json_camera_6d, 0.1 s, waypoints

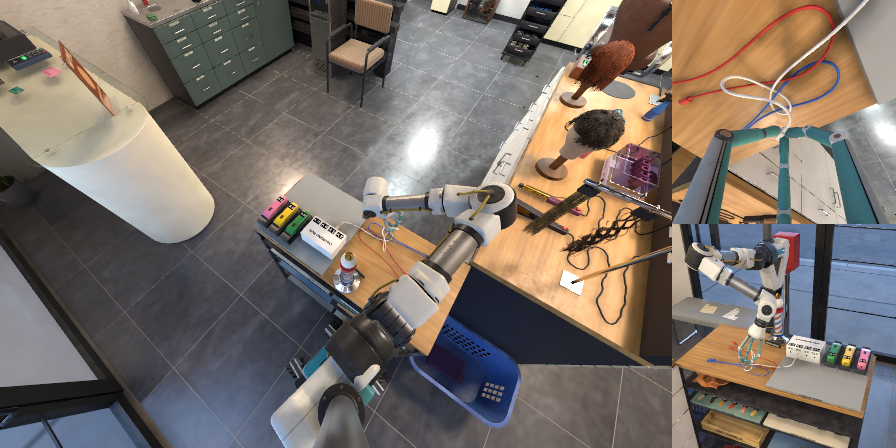R 260 13 1096, 40 47 79, 21 -88 42, 5, tips 0 -12 199, 5 4 197, -7 4 198. Base. Head -42 60. Camera 1026, 0 -49 -87
{"arm": {"position": [0.260, 0.013, 1.096], "rotation": [-0.890, 0.005, 0.455, 0.208, -0.884, 0.418], "gripper": 0.005, "thumb": [0.000, -0.012, 0.199], "index": [0.005, 0.004, 0.197], "middle": [-0.007, 0.004, 0.198]}, "base": [0.000, 0.000, 0.000], "head": [-0.734, 1.048]}

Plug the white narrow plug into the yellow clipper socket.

{"arm": {"position": [0.253, 0.010, 1.097], "rotation": [-0.891, 0.005, 0.454, 0.209, -0.884, 0.419], "gripper": 0.000, "thumb": [0.001, 0.001, 0.195], "index": [0.002, -0.003, 0.195], "middle": [-0.005, -0.003, 0.197]}, "base": [0.000, 0.000, 0.001], "head": [-0.733, 1.048]}
